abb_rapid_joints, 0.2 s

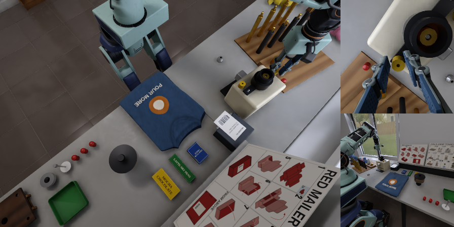R joints -4 62 45 56 -40 75 -94, 636 252 197, 1 0 -100, -70 -71 0, 32. Torso joints 354. Base. Camera 651 -307 759, -29 22 -93, 68 73 -4
MoveAbsJ [-3.7,61.5,44.8,55.9,-40.3,75.3,-94.5], vmax, fine, tool0;
g_MoveTo 31.9;
Set_torso [354.4];
Set_base [0.0,0.0,0.0];

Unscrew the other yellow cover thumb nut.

MoveAbsJ [-5.8,60.2,39.8,55.8,-35.7,74.1,-65.9], vmax, fine, tool0;
g_MoveTo 32.5;
Set_base [-0.3,0.2,0.1];
